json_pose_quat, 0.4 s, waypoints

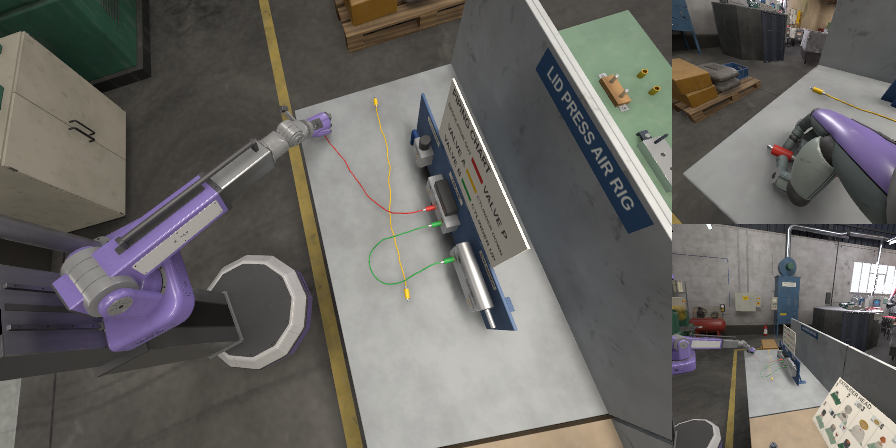R 744 346 -4, 2 50 -87, 100 -6 -1, 0, tips 19 36 104, 19 58 103, 7 33 78, -8 29 71, -16 31 61. Base. Camera 628 -396 980, 0 34 -94, 88 -44 -16
{"arm": {"position": [0.744, 0.346, -0.004], "rotation": [0.180, -0.703, -0.663, -0.186], "gripper": 0.000, "thumb": [0.019, 0.036, 0.104], "index": [0.019, 0.058, 0.103], "middle": [0.007, 0.033, 0.078], "ring": [-0.008, 0.029, 0.071], "little": [-0.016, 0.031, 0.061]}, "base": [0.000, 0.000, 0.000]}

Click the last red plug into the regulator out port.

{"arm": {"position": [0.748, 0.339, 0.021], "rotation": [0.183, -0.731, -0.627, -0.199], "thumb": [0.020, 0.056, 0.090], "index": [0.023, 0.039, 0.090], "middle": [0.007, 0.031, 0.072], "ring": [-0.008, 0.029, 0.065], "little": [-0.017, 0.031, 0.057]}}
